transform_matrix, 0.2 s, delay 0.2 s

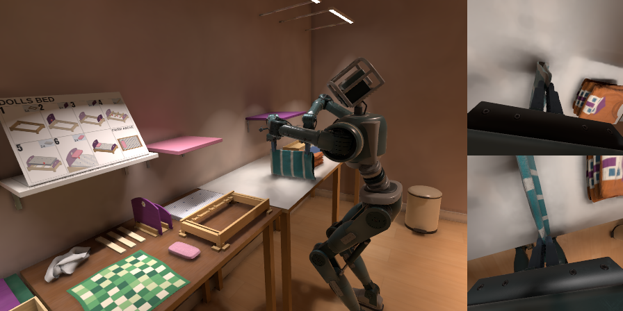R 314 -59 966, 10 -15 -98, 0 -99 15, 5. L 541 -54 966, 10 -15 -98, 0 -99 15, 6. Base. Camera -277 1404 1362, 60 -76 -25, -79 -61 -7
right matrix: 0.995 -0.001 0.098 0.314 0.014 -0.988 -0.153 -0.059 0.097 0.153 -0.983 0.966; gripper: 0.005
left matrix: 0.995 0.002 0.098 0.541 0.017 -0.988 -0.150 -0.054 0.096 0.151 -0.984 0.966; gripper: 0.006
base: 0.000 0.000 0.000

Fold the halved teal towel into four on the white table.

right matrix: 0.996 0.001 0.084 0.316 0.017 -0.982 -0.190 -0.021 0.083 0.191 -0.978 0.942; gripper: 0.004
left matrix: 0.996 0.005 0.085 0.542 0.021 -0.982 -0.188 -0.016 0.083 0.189 -0.979 0.942
